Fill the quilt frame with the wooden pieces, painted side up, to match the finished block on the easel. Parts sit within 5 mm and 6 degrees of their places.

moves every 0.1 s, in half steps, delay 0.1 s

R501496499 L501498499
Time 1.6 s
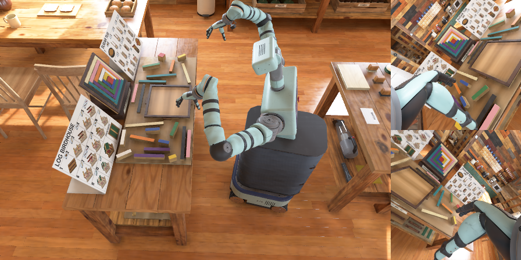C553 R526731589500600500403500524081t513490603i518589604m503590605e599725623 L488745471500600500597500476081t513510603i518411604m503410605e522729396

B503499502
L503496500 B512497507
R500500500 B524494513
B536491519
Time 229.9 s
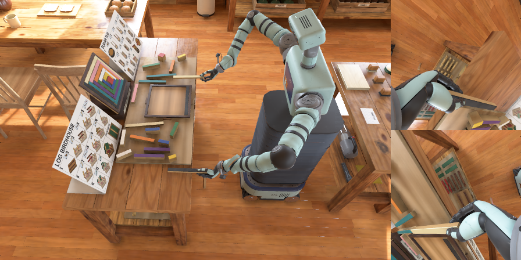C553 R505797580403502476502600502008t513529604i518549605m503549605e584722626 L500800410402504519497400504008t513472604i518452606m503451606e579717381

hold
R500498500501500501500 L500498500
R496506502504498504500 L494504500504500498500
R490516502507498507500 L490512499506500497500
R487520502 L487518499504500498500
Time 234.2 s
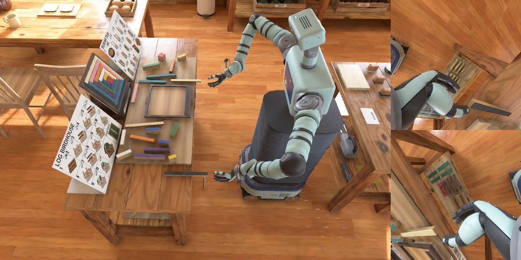C553 R519807580403503478502600502040t512513605i518565605m503566605e589730629 L522810410402508516491400496039t512486604i518435606m503435606e588721375

R517528499478514480500 L533522506520484481500
R518530501475514477500 L531524507523484478500
R517530499475514477500 L529524507525482479500
R518530498476514478500 L527524509522482479500
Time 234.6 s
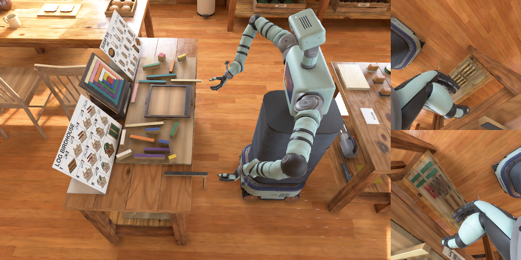C553 R522814581402514486516597483045t512510605i518568605m503568605e590732629 L529816410402521507478405480039t512486604i518435606m503435606e589722375

R518528498476514478500 L524524509522484479500
R517526499476514478500 L520522510522484479500
R518526498479516478500 L515522513522482479500
R518526498479516478500 L512522514522482479500
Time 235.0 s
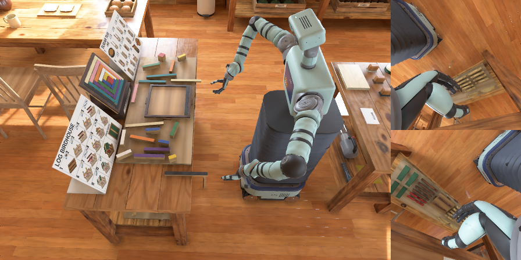C553 R526821580404528493528589463045t512510605i518568605m503568605e590734629 L534823412407536499468414460039t512487604i518435606m503435606e589724375

R518526498479514478500 L512520514520482478500
R520524496479514478500 L509518514519482479500
R518522495481516480500 L508518515520482481500
R518522495481516480500 L509520517519482479500
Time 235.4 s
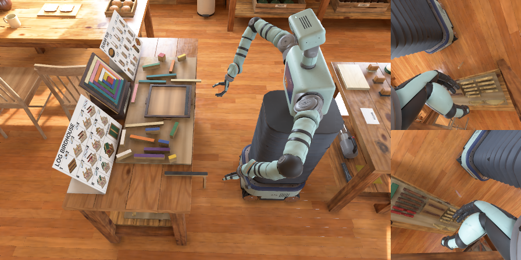C553 R530828580409542499536576446045t512510605i518568605m503568605e589735629 L536828415414551493462428443039t512487604i518435606m503435606e586725376

R518522495481516480500 L509518517519482479500
R518522495481516480500 L511518515519480479500
R520522496481516480500 L512518516519480479500
R520522496481516480500 L512516516519480479500
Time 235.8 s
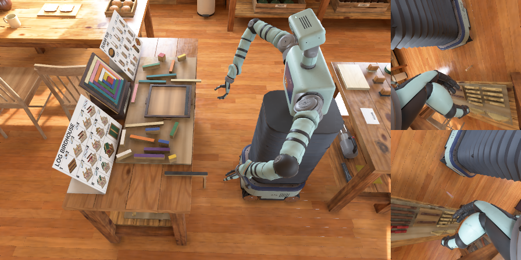C553 R533834578417556502539561431045t512510605i518568605m503568605e589737628 L538834418425565489461443427039t512487604i518435606m503435606e583728378

R518522495481516480500 L515516513517480478500
R520520493481516480500 L516516515517480478500
R520520493481516480500 L518516516517480478500
R520520493481518480500 L518514516517480478500
